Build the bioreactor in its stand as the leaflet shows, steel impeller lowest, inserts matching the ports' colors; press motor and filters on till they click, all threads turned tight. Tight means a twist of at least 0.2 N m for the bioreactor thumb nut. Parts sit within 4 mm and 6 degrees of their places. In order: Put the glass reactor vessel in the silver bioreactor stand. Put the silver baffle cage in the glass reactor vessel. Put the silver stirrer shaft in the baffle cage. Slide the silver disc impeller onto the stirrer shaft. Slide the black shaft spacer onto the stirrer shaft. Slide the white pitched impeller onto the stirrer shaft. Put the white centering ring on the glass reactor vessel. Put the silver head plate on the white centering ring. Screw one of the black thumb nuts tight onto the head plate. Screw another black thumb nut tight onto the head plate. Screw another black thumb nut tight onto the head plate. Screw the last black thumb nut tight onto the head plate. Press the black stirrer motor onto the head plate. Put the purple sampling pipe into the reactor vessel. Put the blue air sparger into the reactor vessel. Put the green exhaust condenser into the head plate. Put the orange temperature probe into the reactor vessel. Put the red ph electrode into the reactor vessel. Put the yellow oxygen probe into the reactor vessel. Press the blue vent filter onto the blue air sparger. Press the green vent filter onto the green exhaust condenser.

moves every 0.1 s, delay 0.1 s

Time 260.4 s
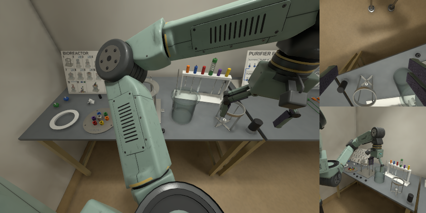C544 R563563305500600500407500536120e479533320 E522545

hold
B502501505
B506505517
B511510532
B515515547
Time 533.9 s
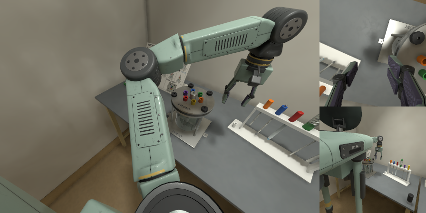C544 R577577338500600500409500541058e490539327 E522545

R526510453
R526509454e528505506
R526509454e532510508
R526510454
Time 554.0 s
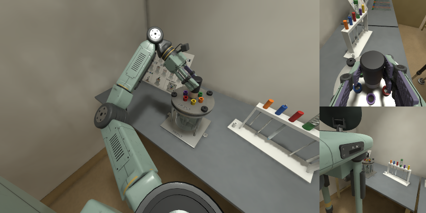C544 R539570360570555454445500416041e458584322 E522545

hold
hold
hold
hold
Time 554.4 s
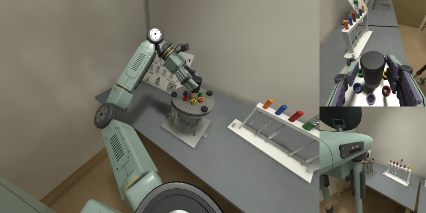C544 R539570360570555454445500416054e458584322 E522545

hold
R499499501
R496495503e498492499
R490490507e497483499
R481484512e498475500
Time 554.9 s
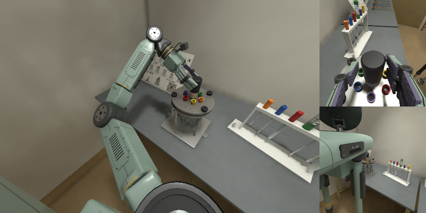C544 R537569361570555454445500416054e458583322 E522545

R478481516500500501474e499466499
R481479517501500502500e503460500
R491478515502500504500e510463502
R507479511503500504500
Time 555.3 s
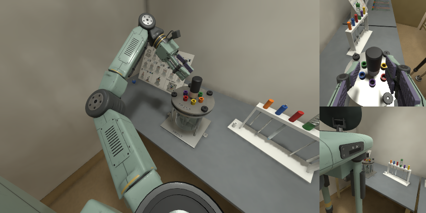C544 R529560368569557454445499417046e457569321 E522545

R525480508504500505500
R540482504504500506500
R549485499504500507500
R552490493505501507500
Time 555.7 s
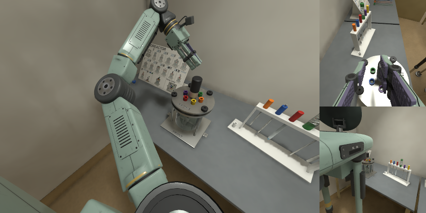C544 R541551371563564457445499417028e467557325 E522545

R552494487505500506500
R551498482505500506500
R549500479505500506500e518485502
R548503476505500507500e518485501
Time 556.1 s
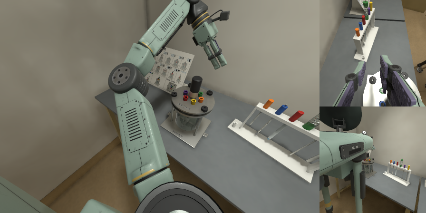C544 R564549365556573461444499417028e479551328 E522545

R546504474505500506500e520490503
R546505472504500506500e522493503
R545506472504500506500
R546505472505500506500
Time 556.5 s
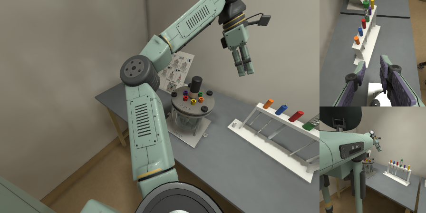C544 R584551354548581466444499417028e488546329 E522545

R547504472505500506500
R547503473505500507500
R548502474505501507500e543489496
R547501475505501506500e549494497
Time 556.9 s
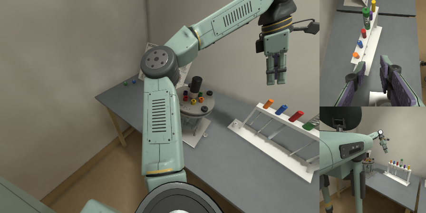C544 R605553342539588472443499418028e503539329 E522545

R547501477505500506500e552499495
R548500477505500506500
R550500476505500506500
R549501477505500506500
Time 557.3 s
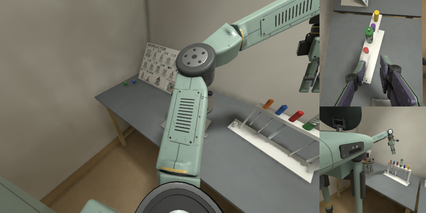C544 R625553332529593478443499418028e526537326 E522545

R546503477505500506500
R543507477505500506500
R535512478504500505500
R522518481504500504500
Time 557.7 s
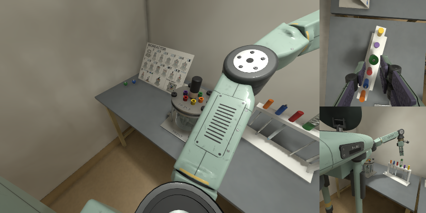C544 R645556321520597484442498418028e551534314 E522545

R510523486504500503500
R502529488503500503500
R498530490502500503500
R499522494502500502500
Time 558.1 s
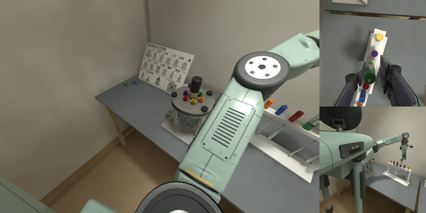C544 R649566315514598489442499418028e557537312 E522545

R500513497501501501500
R500505499
hold
hold
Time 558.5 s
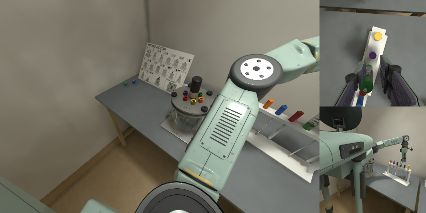C544 R649571314513599490442500419028e556539314 E522545

R500504500
R501509499
R501515499
R502520498
R503523498
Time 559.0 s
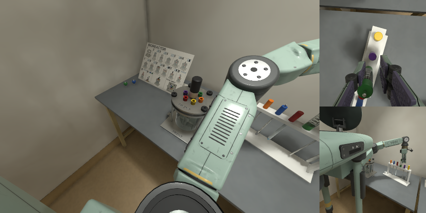C544 R649575313513599490442499419028e555541315 E522545

R503524498
R503522498
R502518498
R501513499
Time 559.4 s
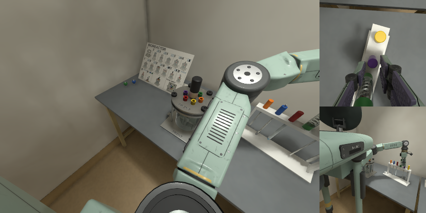C544 R651585313513599490442499419028e555545317 E522545

R501508500
R501504500
hold
hold
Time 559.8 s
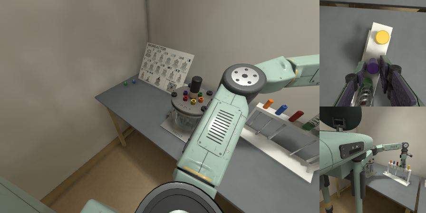C544 R651589312513599490442499419028e555547318 E522545

R500500499500499500472
hold
hold
hold
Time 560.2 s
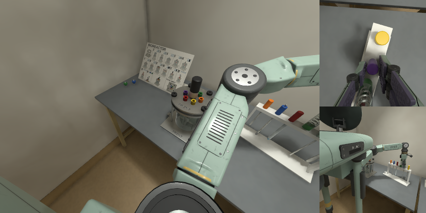C544 R651589312513599490442499418025e555547318 E522545

hold
hold
hold
hold
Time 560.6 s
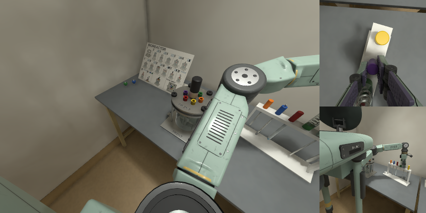C544 R651589312513599490442499418017e555547318 E522545

hold
hold
R500494500
R500487500
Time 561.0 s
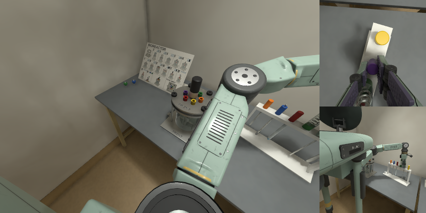C544 R651589312513599490442499418017e555547318 E522545

R500476500
R500467500
R500463500
R500461500
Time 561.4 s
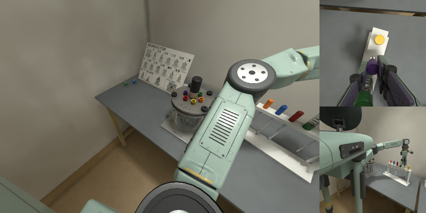C544 R651580312513599490443499418017e556543316 E522545

R500460500
R500461500
R500461500
R499462500501500500500
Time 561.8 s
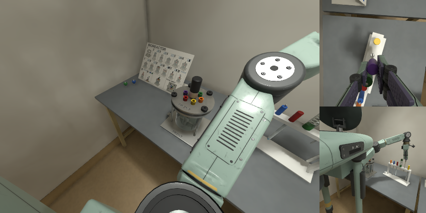C544 R651560312513599490442499418017e560536309 E522545

R496466498502500497500
R491471497502500495500
R481476495501499495500
R472480491500497496500
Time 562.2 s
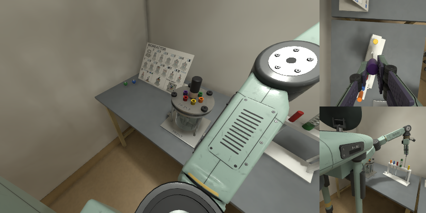C544 R648546311518598492443504418017e560529304 E522545

R467487491499496498500e464493521
R466494496497496501500e471500519
R461498507497496503500e471507521
R456497517498495502500e465508522
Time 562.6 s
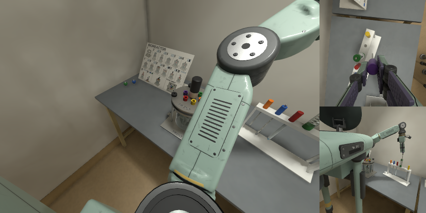C544 R634541309520598492448504415017e545526312 E522545

R453495525499494500500e459505520
R454495529499494500500
R453495532500494500500
R454495533500495500500
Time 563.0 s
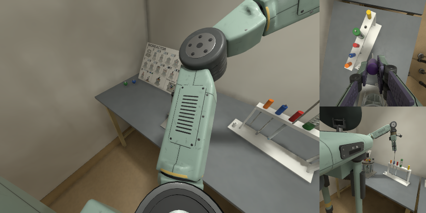C544 R614539320521597494455504411017e527528320 E522545

R455495533500495499500
R456496532500494499500
R455496533501494498500
R455495532501494498500
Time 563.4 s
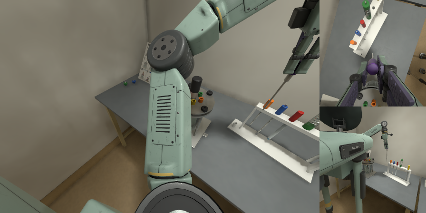C544 R594537333524597496463505407017e509530324 E522545

R455495531501494499500e462502497
R454496531502494498500e461501495
R454496530503494498500
R454495529503494498500
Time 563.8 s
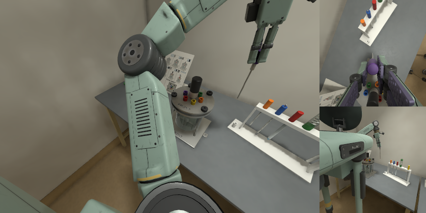C544 R574535347528596501472509404017e492532323 E522545

R454495528504494499500
R452496528504494499500
R451496526505494499500
R451496522505493499500
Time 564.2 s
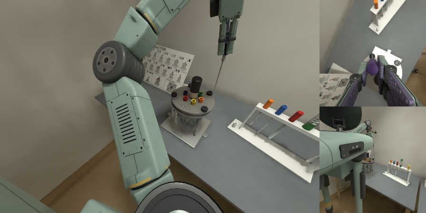C544 R553533359530595509481515403017e478534320 E522545

R453495515504494500500
R457496507502495501500
R465498497499495501500
R472501489496496501500e481499486
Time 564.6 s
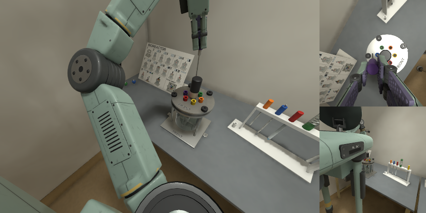C544 R533531364529594516490520403017e465536314 E522545

R482507490495497502500e488498490
R490512494494497503500
R497514499494498503500
R501512503496499503500
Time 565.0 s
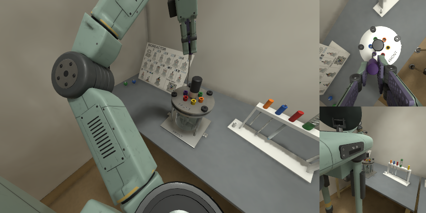C544 R526535361526596510494512401017e459536310 E522545

R502507502
hold
hold
hold
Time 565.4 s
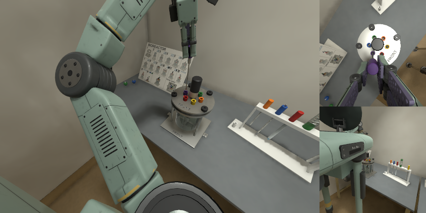C544 R527537361524597508494509401017e460537312 E522545

hold
R501501501499500500500
R501502502
R502503503498500501500
R502503504498499501500
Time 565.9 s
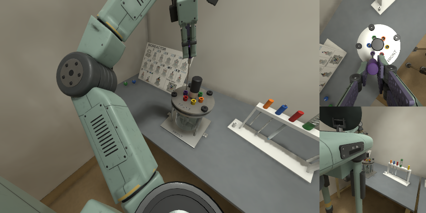C544 R527538362524597507494509401017e461537312 E522545

R502503503498499501500
R502504502499500501500
R502504502499500501500
R502504502499500501500
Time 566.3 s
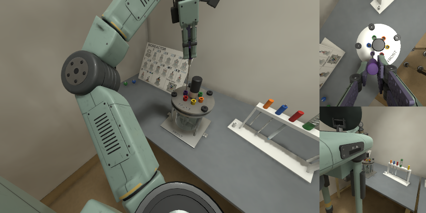C544 R528539363522597504495506400017e463537313 E522545

R501504502499500501500
R501504502499500501500
hold
hold
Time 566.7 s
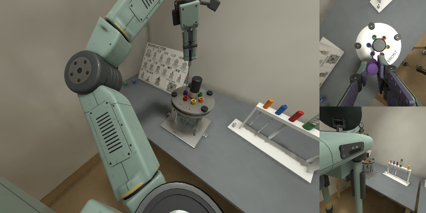C544 R529541364521598503495504400017e464537314 E522545

hold
R501502501499502501500e501497499
R502505502499503501500e502497500
R504510504498505502500e505499502
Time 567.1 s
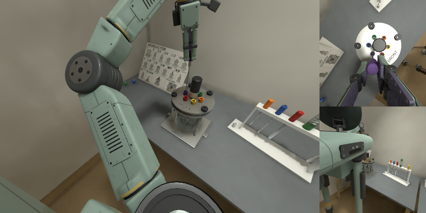C544 R529542364520598502494503400017e464537314 E522545

R505515505497509503500e508500505
R504520505498512503500e505505506
R502524503499513501500e499511506
R501529501500516500500e494510503
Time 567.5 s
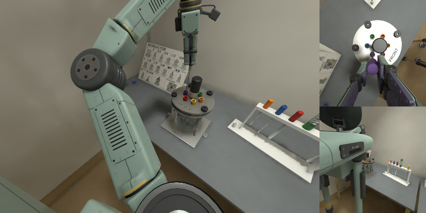C544 R531548366516599496481499402017e466537316 E522545

R500531501500517500500e492510501
R500529501500517500500e494512503
R500527501500515500500e494510501
R500522500500512500500e495502498
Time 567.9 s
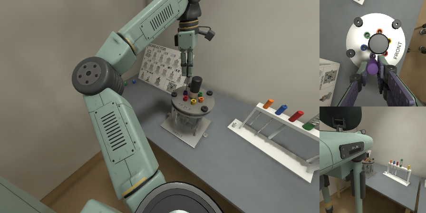C544 R531561367514599492457499410017e463543317 E522545

R500517500500509500500e496503499
R500516500e496506500
R500517500
R500514500
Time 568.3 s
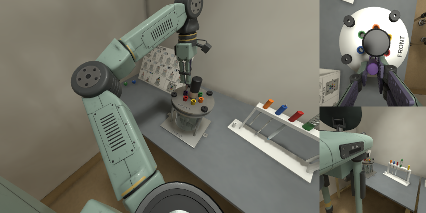C544 R531570367513599490446499416017e461545317 E522545

R500512500
R500513500
R500514500
R500512500
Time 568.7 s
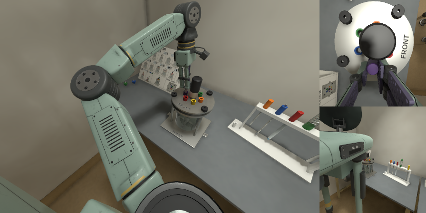C544 R531576367513599490446499416017e460548317 E522545

R500508500
R500504500500501500500
hold
hold
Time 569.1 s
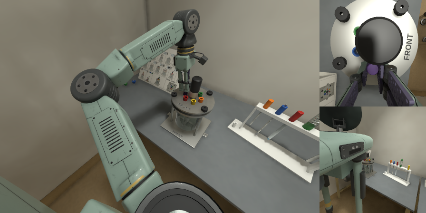C544 R531580366513599490445499416017e459550317 E522545

hold
R500499500500500500510
R500500500500500500508
R500500500
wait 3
